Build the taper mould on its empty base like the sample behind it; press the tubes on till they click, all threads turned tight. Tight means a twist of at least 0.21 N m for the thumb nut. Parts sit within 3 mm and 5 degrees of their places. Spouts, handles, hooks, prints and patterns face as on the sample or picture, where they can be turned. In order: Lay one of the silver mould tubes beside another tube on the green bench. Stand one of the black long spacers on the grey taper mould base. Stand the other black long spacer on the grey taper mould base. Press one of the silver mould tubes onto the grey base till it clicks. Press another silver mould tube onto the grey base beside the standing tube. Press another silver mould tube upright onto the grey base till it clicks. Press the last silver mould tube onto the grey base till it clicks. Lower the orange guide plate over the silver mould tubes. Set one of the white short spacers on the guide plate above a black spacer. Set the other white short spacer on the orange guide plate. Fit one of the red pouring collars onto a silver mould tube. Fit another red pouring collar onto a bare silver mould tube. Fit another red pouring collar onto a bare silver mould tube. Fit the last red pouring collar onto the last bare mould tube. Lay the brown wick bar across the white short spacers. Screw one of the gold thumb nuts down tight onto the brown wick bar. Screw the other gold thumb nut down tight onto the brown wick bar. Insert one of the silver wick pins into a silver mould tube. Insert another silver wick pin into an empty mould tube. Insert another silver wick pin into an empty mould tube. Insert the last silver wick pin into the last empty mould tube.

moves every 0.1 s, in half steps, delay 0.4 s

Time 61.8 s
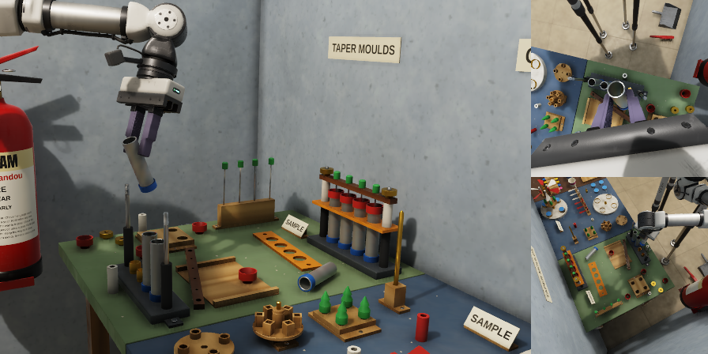C512 R444551497477590462416502555025e368491507

R499576492476496515500
R499560494480496512500
R498534498489498507500
hold
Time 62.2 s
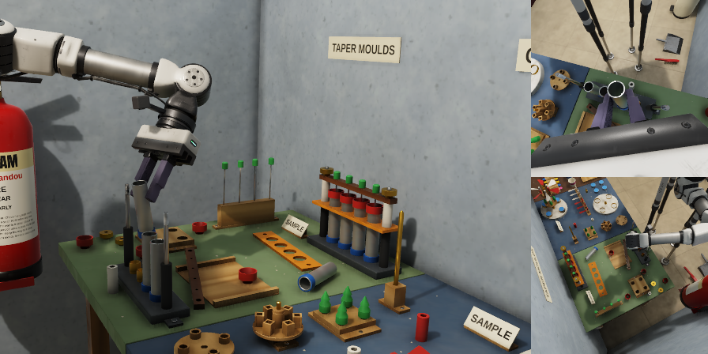C512 R446569494466575444414500552025e378505515

hold
hold
hold
hold
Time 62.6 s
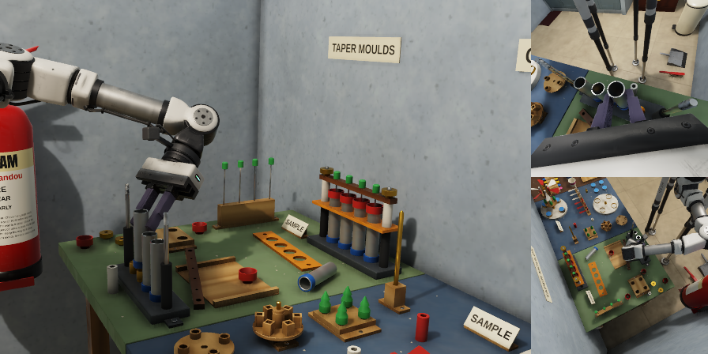C512 R446578494463568437414499551025e382513517

R502498502
hold
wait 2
R500502500
R500508500
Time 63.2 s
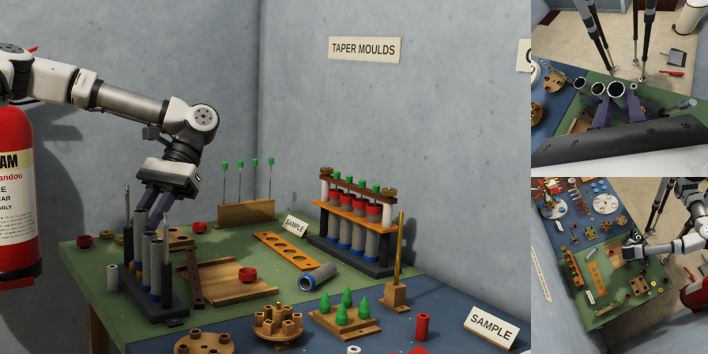C512 R446577494463568437414500551025e382512517

R500512500
R500512500
R500512500
R500512500
R500512500
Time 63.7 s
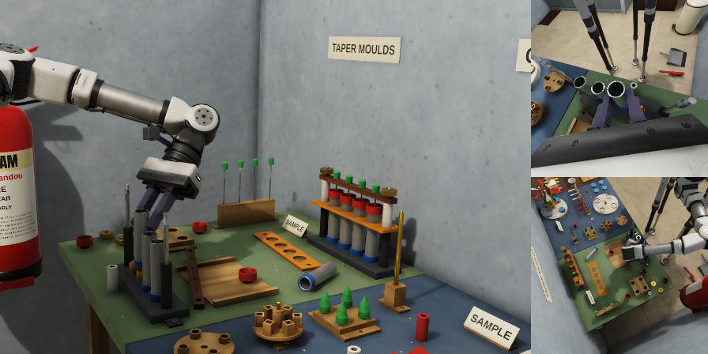C512 R446578494463568437414500551025e382513517

R500508500
hold
hold
R500508500
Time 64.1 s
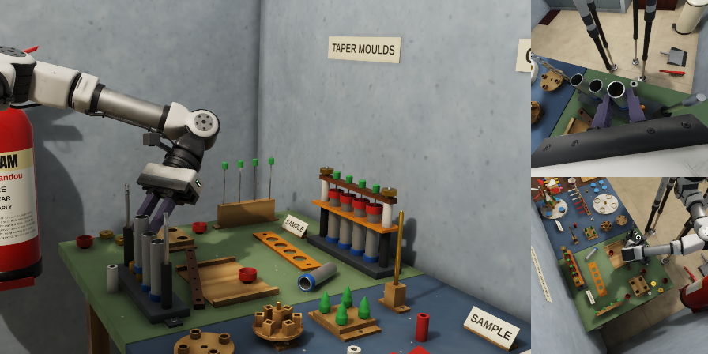C512 R446581494463568437414500551025e382515518

R500516500
R502520500
R502518500
R500516502
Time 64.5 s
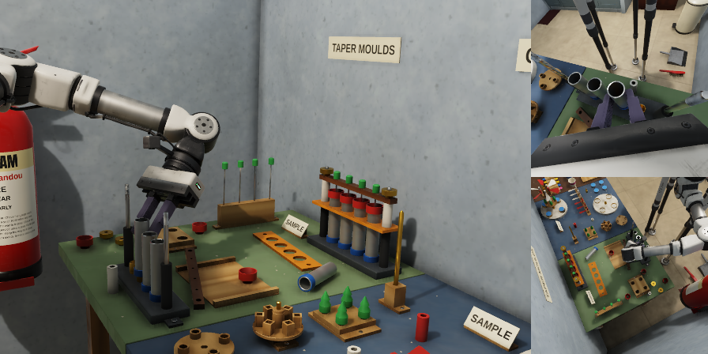C512 R446582494463568437414499551025e382515518

R500520502
R500524502
R500526500
hold
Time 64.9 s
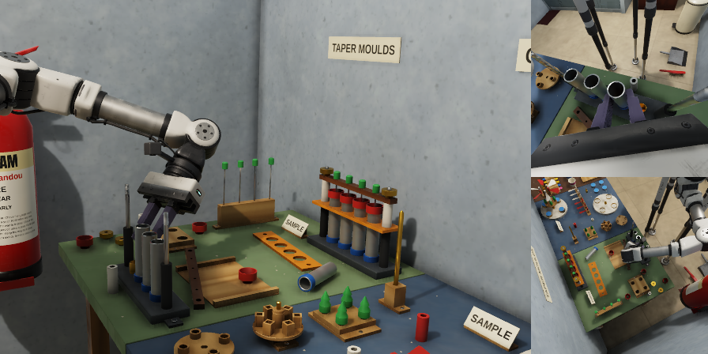C512 R446584494462568437414499551025e383517518

R502524502
hold
hold
R502510502
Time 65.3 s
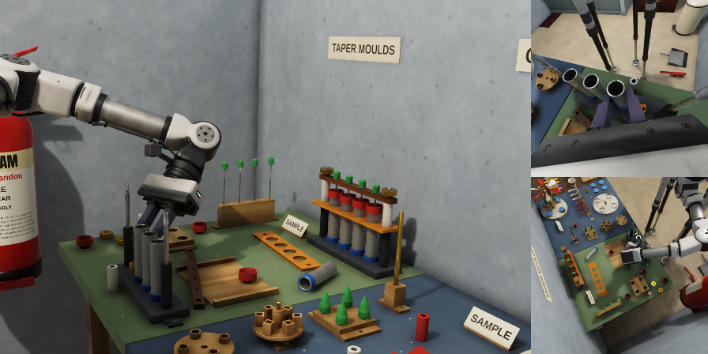C512 R446585494462566436414500551025e384518518

R500500502504498497516
hold
R500498502
hold
hold
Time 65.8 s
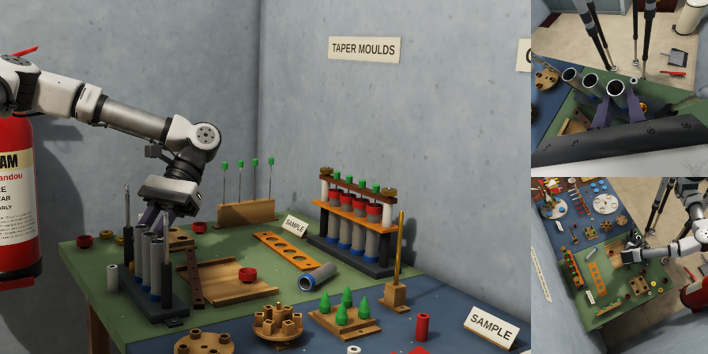C512 R446585494462567436414500551025e383518518

hold
R504498502500500500506
R514486514
R529474528502502498500
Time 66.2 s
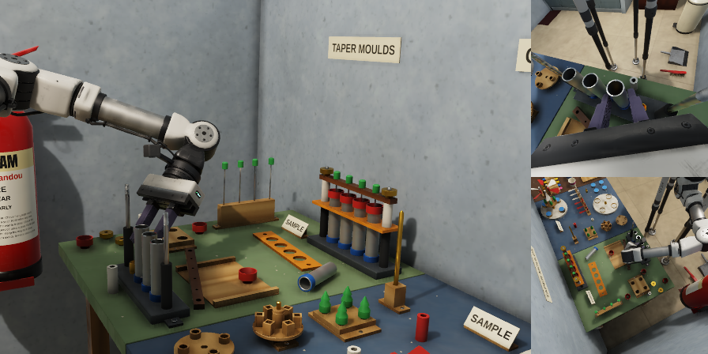C512 R446585494463568437414500550041e382517518

R556470533513504494500
R583476530522504489500
R600486522526502485500
R607494517526502483500
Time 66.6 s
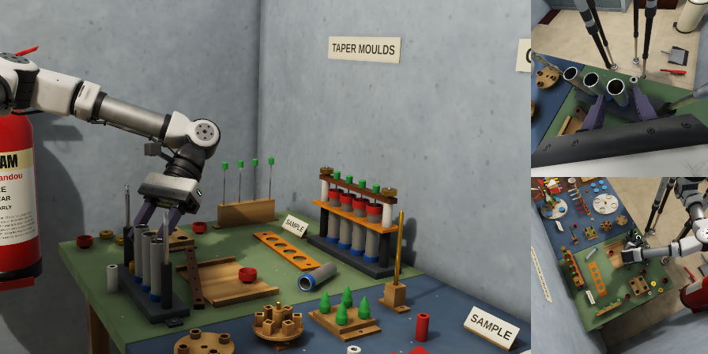C512 R447583496463568437414500550047e385516518

R609500512527502481500
R610506506529502481500
R610510504529502481500
R612512504529502481500
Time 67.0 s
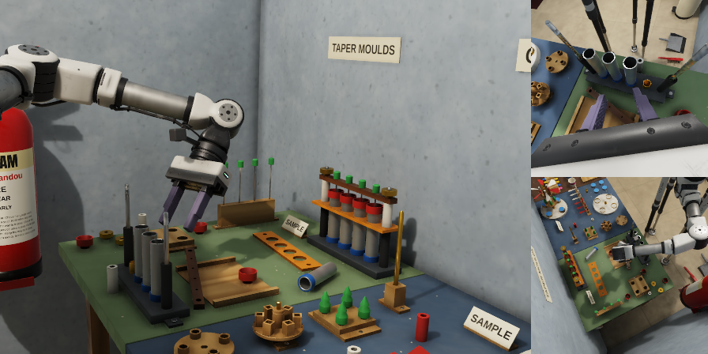C512 R464579502467579448415499552047e398512517

R613516502527502481500
R611522500527502481500
R609528499527502481500
R605532501529502481500
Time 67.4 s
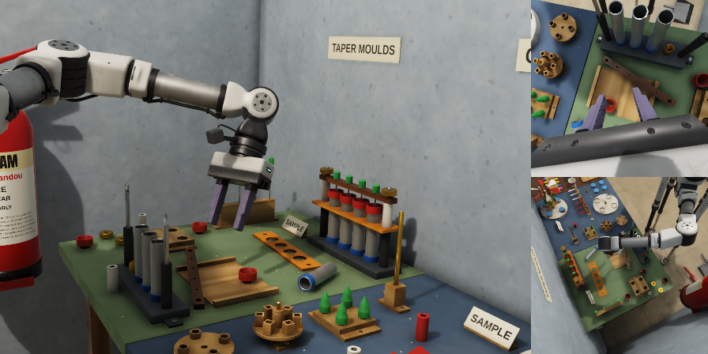C512 R486580503477591465416499554047e413510514

R593536499526502483500
R577540499522502485500
R554542501518502488500
R532540500513502490500
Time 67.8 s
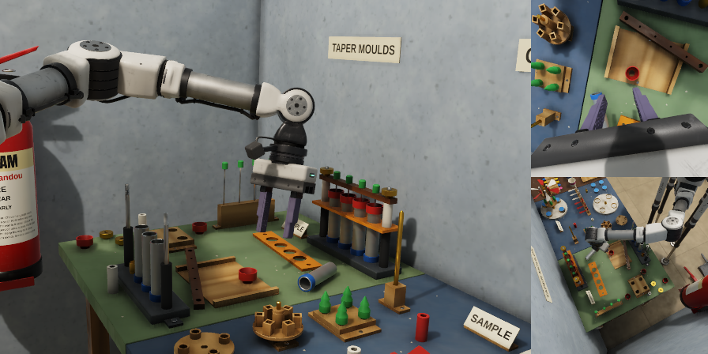C512 R509585504488598483417500555047e429511509

R514526500
R504510500
hold
hold
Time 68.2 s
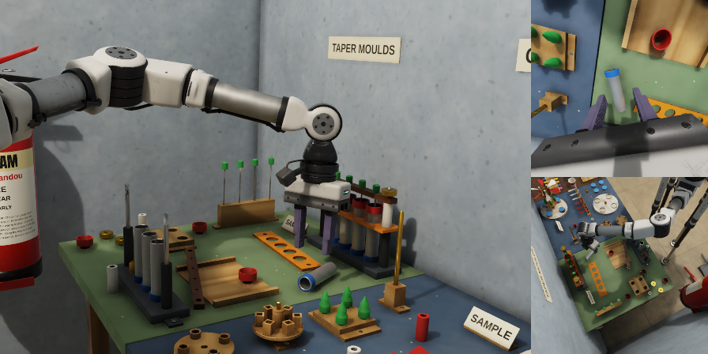C512 R523592504497600498418499557047e436514505

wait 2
R500518500
R500534500
R500546500
R500544500500500500460
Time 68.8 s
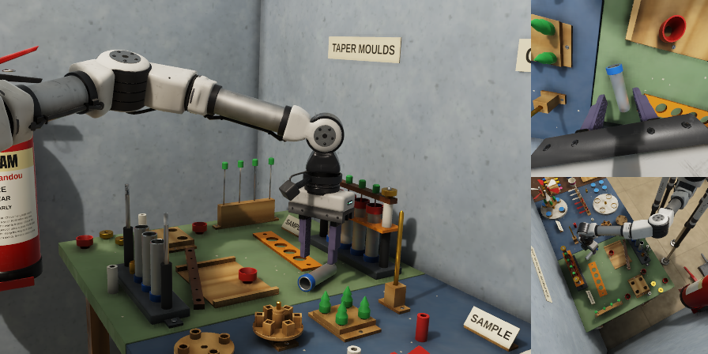C512 R524595504499600500418500557047e437514505

R500536500500500500460
R500526500502500500460
R500514500
R500506500500500500460
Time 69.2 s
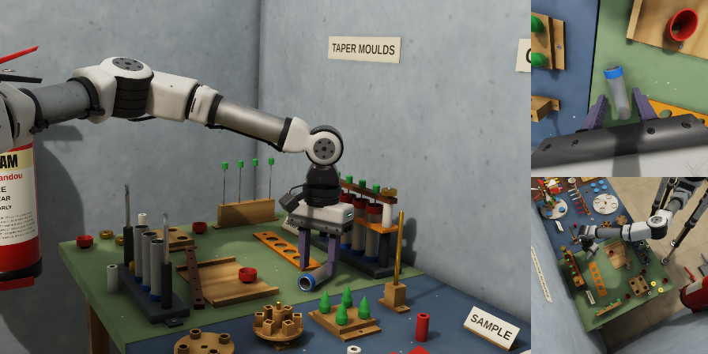C512 R524602504499600500418500557047e438519506

R500500500500500500471
hold
hold
hold
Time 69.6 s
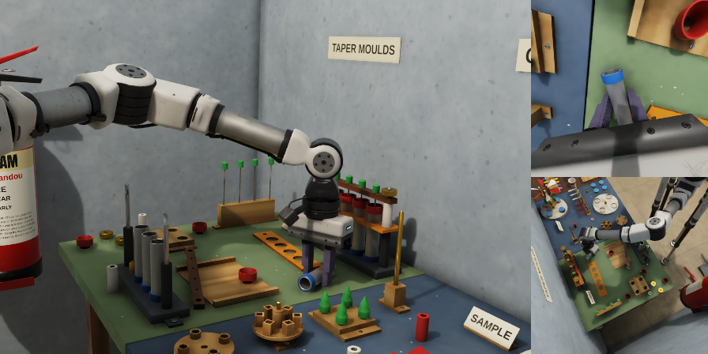C512 R524606504499600500418499557025e438520505

R498488500500492500500
R496478500500482500500
R492478497500472500500
R489490495500464500500
R487500494500460500500
R487500494500460500500
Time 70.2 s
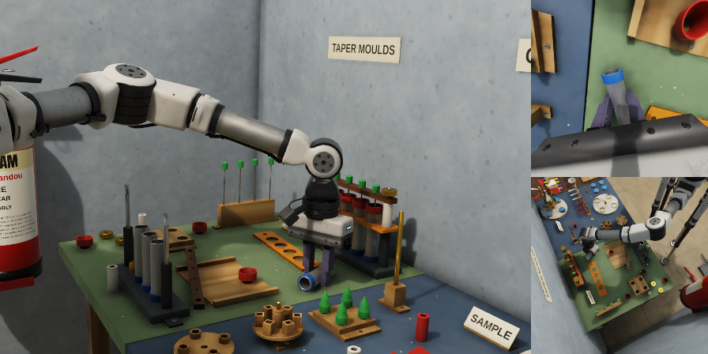C512 R524605504499600500416499554025e438519506

R487500494498462500500
R485502494500462500500
R485504494500462500500
R487504494500462500500
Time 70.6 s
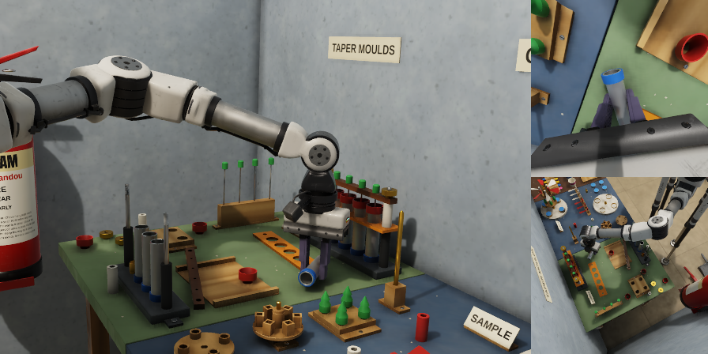C512 R521603503499600500405499531025e436516506

R487504494500460500500
R487504494500460500500
R489506495500462500500
R489508495500462500500
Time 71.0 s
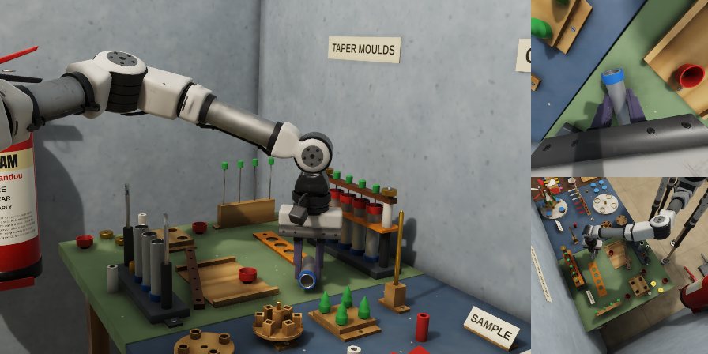C512 R518603502499600500400499505025e433514507

R489510495500460500500
R490510497500464500500
R494506497500476500500
hold
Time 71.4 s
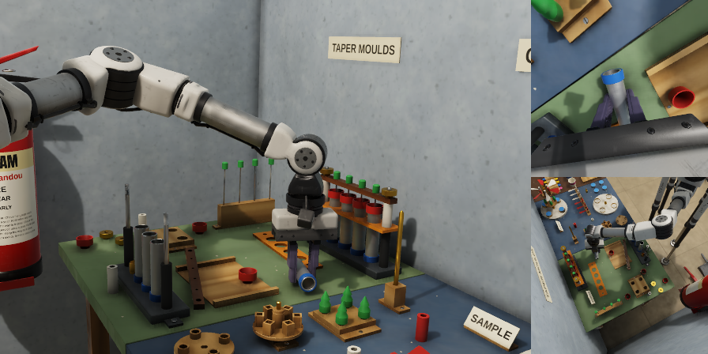C512 R516604501499600500403499477025e432513508

R500500500
hold
R500500500500500500521
hold
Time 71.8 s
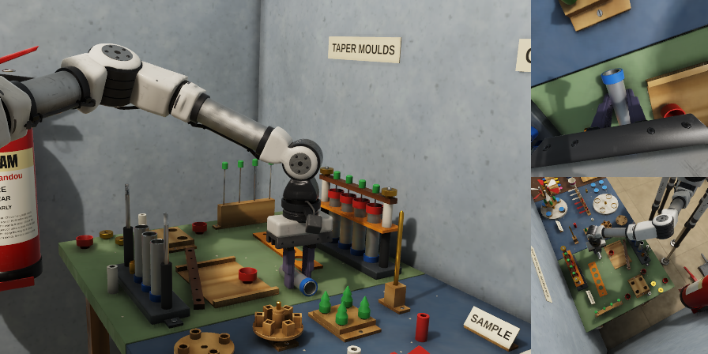C512 R514606500499600500410499457025e432512508

hold
hold
hold
hold
R500496500
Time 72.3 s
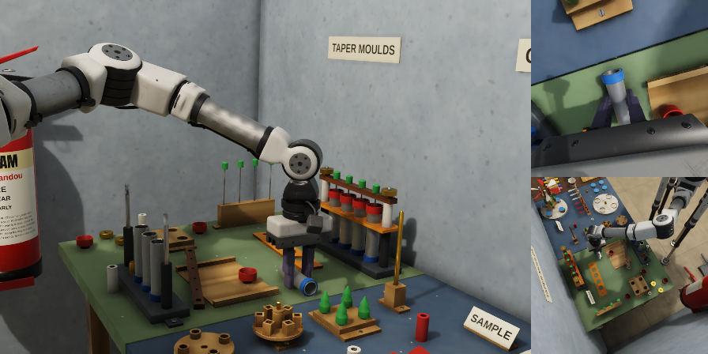C512 R514606500499600500410499457035e432512508

R500480500494500497500
R502464500487500494500
R500462504475500489500
R497470508468500484500
R494478513462500481500
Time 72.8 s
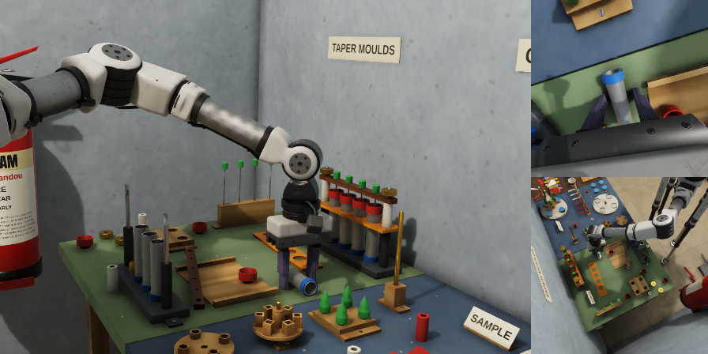C512 R514605500499600500410499457046e431512508

R494480513462500483500
R492482517462500483500
R492482517462500483500
R490484519462500481500
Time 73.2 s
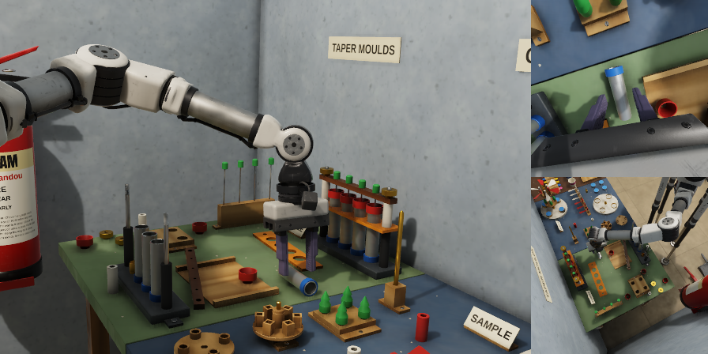C512 R514598501508598482410500457046e421516513

R492486519464500481500
R491492521464500483500
R492496519466500484500
R495500511477500489500
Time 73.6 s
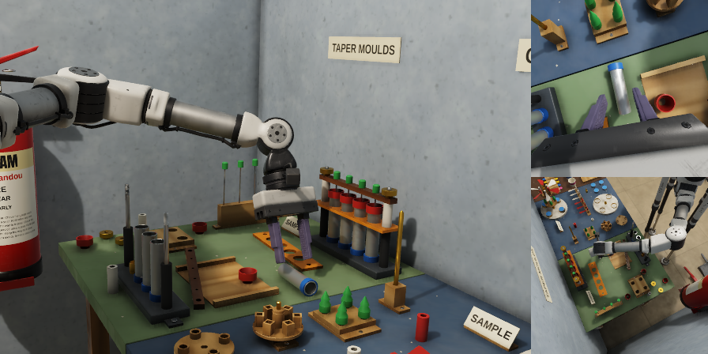C512 R513595504520588457410499457046e412526517

hold
hold
hold
hold
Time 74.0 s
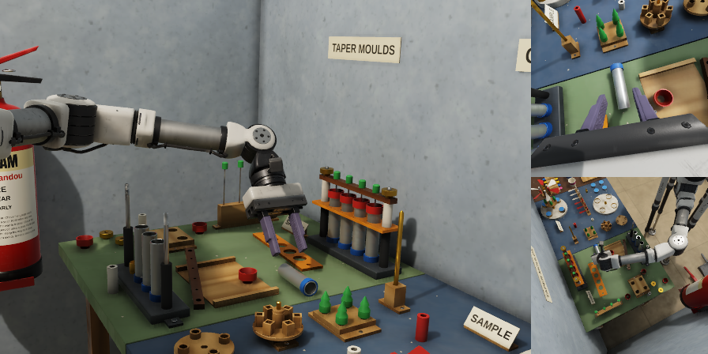C512 R511593508530572437410499457046e408537517

R500518500
R500534500
R500544498
R500542498500500500460
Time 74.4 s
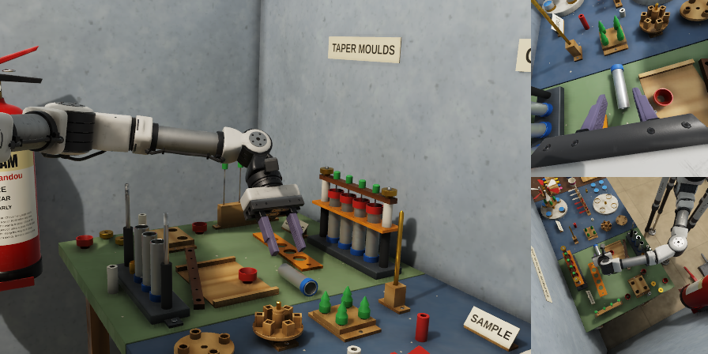C512 R511593508530571436410499457046e408538517

R500536498500500500460
R500528500500498500460
R500516500
R500506500500500500463
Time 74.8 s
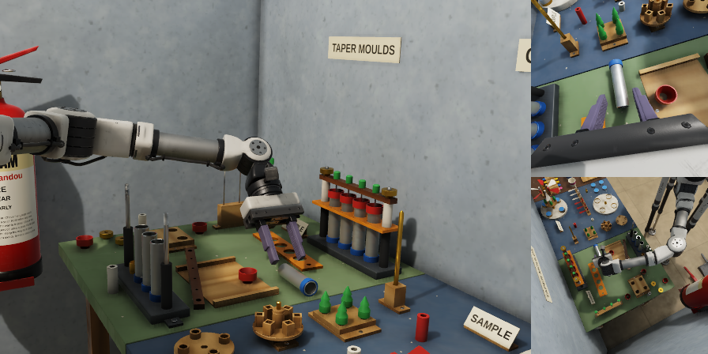C512 R511600508530571436410499457046e409541517

hold
hold
hold
hold
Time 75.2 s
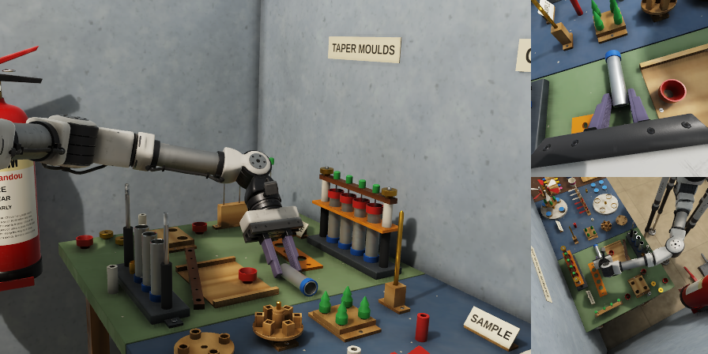C512 R511604508530571436410499456025e410543516

R498480502507500505500
R498458504517498508500
R493444505527498511500
R487446506532498516500
R481448506536500519500
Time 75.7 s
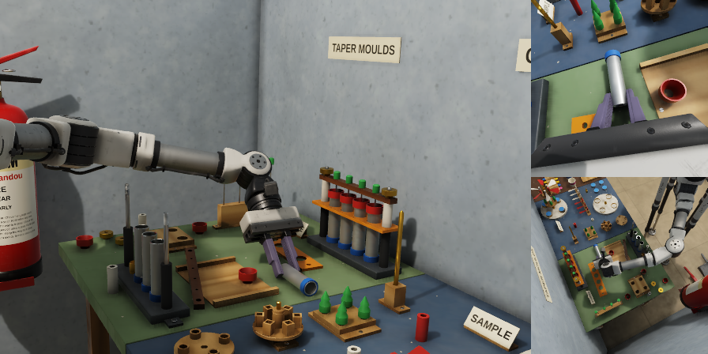C512 R511603508529572437410499457025e410542516

R477450505536500519500
R471452503536498519500
R465454504536498519500
R460456501536498519500
